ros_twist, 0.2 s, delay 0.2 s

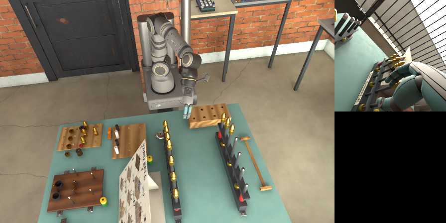R 495 69 282, 5 -15 -99, 97 -22 8, 33, tips 13 17 104, 20 62 105, 6 63 105. Base. Camera 1213 -54 1070, -68 4 -73, 11 99 -5

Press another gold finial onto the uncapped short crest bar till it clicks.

twist: {linear: {x: -0.070, y: -0.167, z: -0.025}, angular: {x: -0.02, y: -0.01, z: -0.72}}
gripper: {position: 0.033}
thumb: {thumb_x: 0.000, thumb_y: 0.000, thumb_z: 0.000}
index: {index_x: 0.000, index_y: 0.000, index_z: 0.000}
middle: {middle_x: 0.000, middle_y: 0.000, middle_z: 0.000}
cmd_vel: {linear: {x: 0.000, y: 0.000}, angular: {z: 0.00}}
